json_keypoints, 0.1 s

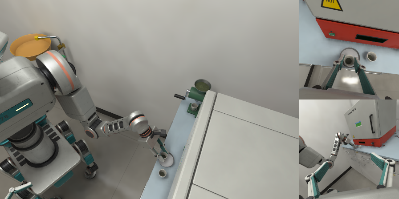R 466 -87 204, 21 96 -17, 96 -24 -15, 144. L 632 435 33, 55 17 -82, 29 -96 0, 36. Camera 839 61 1024, -40 47 -79, 72 69 4
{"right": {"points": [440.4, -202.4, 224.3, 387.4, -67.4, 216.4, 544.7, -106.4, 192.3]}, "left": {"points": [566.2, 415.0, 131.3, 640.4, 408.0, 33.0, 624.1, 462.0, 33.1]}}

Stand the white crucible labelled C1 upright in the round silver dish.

{"right": {"points": [440.5, -202.3, 224.3, 387.4, -67.3, 216.4, 544.8, -106.3, 192.3]}, "left": {"points": [566.5, 415.4, 130.4, 642.7, 400.8, 32.1, 622.0, 469.4, 32.0]}}
